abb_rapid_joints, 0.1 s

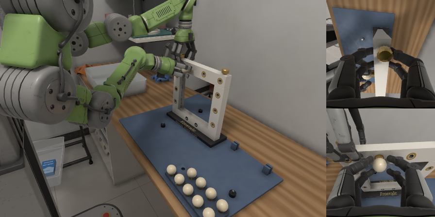R joints -43 -30 69 65 112 62 -54, 579 48 1093, 95 2 -32, 2 -100 0, 29, tips 18 -23 147, 18 22 147, -18 22 147, -18 -23 147. L joints -8 29 61 23 120 147 -48, 622 120 1108, 2 0 -100, 100 6 2, 26, tips 19 23 144, 18 -19 143, -18 -19 143, -18 23 144. Torso joints 794. Base. Camera 40 -646 1391, 46 74 -50, 86 -52 2
T_ROB_R: MoveAbsJ [-42.6,-29.5,69.4,65.3,111.6,62.0,-53.7], vmax, fine, tool0;
T_ROB_R: g_MoveTo 29.3;
T_ROB_R: Set_thumb [18.0,-23.1,147.2];
T_ROB_R: Set_index [18.4,22.1,146.9];
T_ROB_R: Set_middle [-18.4,22.4,146.9];
T_ROB_R: Set_ring [-18.4,-23.5,147.2];
T_ROB_L: MoveAbsJ [-8.2,29.0,61.3,23.2,120.2,147.2,-48.2], vmax, fine, tool0;
T_ROB_L: g_MoveTo 26.4;
T_ROB_L: Set_thumb [18.9,22.9,144.4];
T_ROB_L: Set_index [18.4,-19.5,143.2];
T_ROB_L: Set_middle [-18.4,-19.3,143.0];
T_ROB_L: Set_ring [-18.4,23.2,144.4];
Set_torso [794.4];
Set_base [0.0,0.0,0.0];

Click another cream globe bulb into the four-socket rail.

T_ROB_R: MoveAbsJ [-43.1,-30.4,69.9,65.9,111.3,62.7,-54.0], vmax, fine, tool0;
T_ROB_R: g_MoveTo 27.9;
T_ROB_R: Set_thumb [18.1,-22.5,147.1];
T_ROB_R: Set_index [18.4,22.2,146.9];
T_ROB_R: Set_middle [-18.4,21.9,146.8];
T_ROB_R: Set_ring [-18.4,-22.5,147.0];
T_ROB_L: MoveAbsJ [-8.1,29.2,59.3,23.4,121.1,146.4,-47.6], vmax, fine, tool0;
T_ROB_L: g_MoveTo 11.9;
T_ROB_L: Set_thumb [18.6,-16.6,121.5];
T_ROB_L: Set_index [18.4,28.0,110.4];
T_ROB_L: Set_middle [-18.4,26.9,111.9];
T_ROB_L: Set_ring [-18.4,-28.2,109.2];
Set_base [-0.1,0.0,0.0];
